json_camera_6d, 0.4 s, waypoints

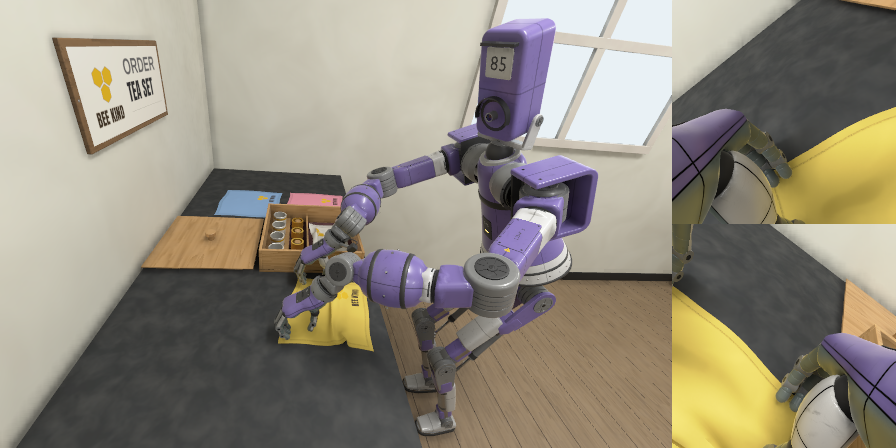R -70 171 953, -4 87 49, -100 0 -8, 41, tips 15 19 124, 21 75 125, 4 75 125, -13 75 121. L -94 262 791, -4 87 49, 100 0 8, 40, tips 15 -19 124, 21 -75 125, 4 -74 125, -13 -75 122. Base. Camera 648, 10 -87 -49
{"right": {"position": [-0.070, 0.171, 0.953], "rotation": [0.074, 0.493, -0.867, -0.996, 0.001, -0.084], "gripper": 0.041, "thumb": [0.015, 0.019, 0.124], "index": [0.021, 0.075, 0.125], "middle": [0.004, 0.075, 0.125], "ring": [-0.013, 0.075, 0.121]}, "left": {"position": [-0.094, 0.262, 0.791], "rotation": [-0.072, -0.492, 0.867, 0.997, -0.004, 0.081], "gripper": 0.040, "thumb": [0.015, -0.019, 0.124], "index": [0.021, -0.075, 0.125], "middle": [0.004, -0.074, 0.125], "ring": [-0.013, -0.075, 0.122]}, "base": [0.000, 0.000, 0.000]}

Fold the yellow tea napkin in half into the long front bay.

{"right": {"position": [-0.068, 0.178, 0.957], "rotation": [0.074, 0.493, -0.867, -0.997, 0.004, -0.083], "gripper": 0.041, "thumb": [0.015, 0.018, 0.124], "index": [0.020, 0.075, 0.125], "middle": [0.004, 0.074, 0.125], "ring": [-0.013, 0.075, 0.121]}, "left": {"position": [-0.093, 0.268, 0.794], "rotation": [-0.072, -0.493, 0.867, 0.997, -0.005, 0.080], "gripper": 0.040, "thumb": [0.015, -0.019, 0.124], "index": [0.021, -0.075, 0.126], "middle": [0.004, -0.074, 0.125], "ring": [-0.013, -0.075, 0.122]}, "base": [0.000, 0.000, 0.000]}
